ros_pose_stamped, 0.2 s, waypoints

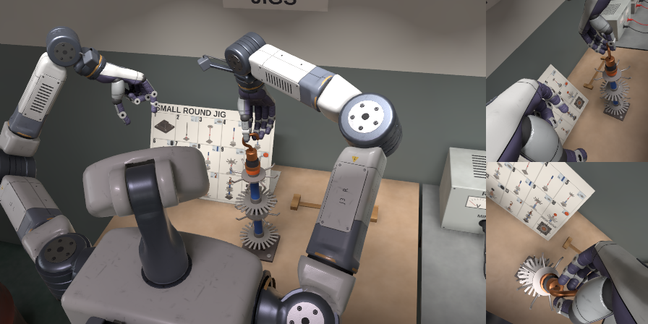R 520 10 404, -42 0 -91, 91 1 -42, 16, tips 15 31 124, 21 61 125, 4 61 125, -12 62 122, -28 64 110. L 456 253 479, -15 -21 -97, -80 60 0, 36, tips 15 -12 125, 15 -82 125, 7 -44 74, -10 -41 66, -21 -39 60. Base. Camera -361 -301 1075, 73 27 -63, 29 -95 -8
right_pose: {position: {x: 0.5200, y: 0.0095, z: 0.4044}, orientation: {x: -0.687, y: -0.693, z: 0.153, w: 0.153}}
right_gripper: {position: 0.0156}
right_thumb: {thumb_x: 0.0146, thumb_y: 0.0306, thumb_z: 0.1244}
right_index: {index_x: 0.0209, index_y: 0.0609, index_z: 0.1250}
right_middle: {middle_x: 0.0037, middle_y: 0.0614, middle_z: 0.1254}
right_ring: {ring_x: -0.0123, ring_y: 0.0625, ring_z: 0.1219}
right_little: {little_x: -0.0276, little_y: 0.0643, little_z: 0.1095}
left_pose: {position: {x: 0.4562, y: 0.2528, z: 0.4792}, orientation: {x: 0.446, y: -0.886, z: 0.058, w: 0.115}}
left_gripper: {position: 0.0364}
left_thumb: {thumb_x: 0.0152, thumb_y: -0.0115, thumb_z: 0.1247}
left_index: {index_x: 0.0150, index_y: -0.0823, index_z: 0.1251}
left_middle: {middle_x: 0.0066, middle_y: -0.0436, middle_z: 0.0742}
left_ring: {ring_x: -0.0097, ring_y: -0.0405, ring_z: 0.0660}
left_little: {little_x: -0.0214, little_y: -0.0388, little_z: 0.0597}
base: {forward: 0.0000, left: 0.0000, turn_left: 0.000}

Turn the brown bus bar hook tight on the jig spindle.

right_pose: {position: {x: 0.5236, y: 0.0081, z: 0.4045}, orientation: {x: -0.847, y: -0.486, z: 0.107, w: 0.188}}
right_gripper: {position: 0.0119}
right_thumb: {thumb_x: 0.0148, thumb_y: 0.0340, thumb_z: 0.1236}
right_index: {index_x: 0.0209, index_y: 0.0600, index_z: 0.1249}
right_middle: {middle_x: 0.0036, middle_y: 0.0614, middle_z: 0.1253}
right_ring: {ring_x: -0.0121, ring_y: 0.0608, ring_z: 0.1213}
right_little: {little_x: -0.0275, little_y: 0.0644, little_z: 0.1095}
left_pose: {position: {x: 0.4564, y: 0.2530, z: 0.4792}, orientation: {x: 0.446, y: -0.886, z: 0.058, w: 0.115}}
left_gripper: {position: 0.0366}
left_thumb: {thumb_x: 0.0151, thumb_y: -0.0116, thumb_z: 0.1247}
left_index: {index_x: 0.0153, index_y: -0.0824, index_z: 0.1259}
left_middle: {middle_x: 0.0066, middle_y: -0.0436, middle_z: 0.0743}
left_little: {little_x: -0.0212, little_y: -0.0388, little_z: 0.0597}
base: {forward: 0.0000, left: -0.0002, turn_left: 0.000}
